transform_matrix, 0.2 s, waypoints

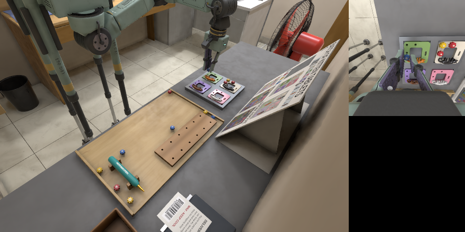R 580 340 63, -4 -1 -100, 100 5 -4, 14. Base. Camera 996 -302 520, -48 50 -72, 70 72 3
matrix: -0.054 0.998 -0.041 0.580 0.998 0.054 -0.010 0.340 -0.008 -0.041 -0.999 0.063; gripper: 0.014
base: 0.000 0.000 0.000

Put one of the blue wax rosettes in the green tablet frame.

matrix: -0.072 0.997 -0.042 0.581 0.997 0.072 -0.006 0.342 -0.003 -0.043 -0.999 0.064; gripper: 0.009
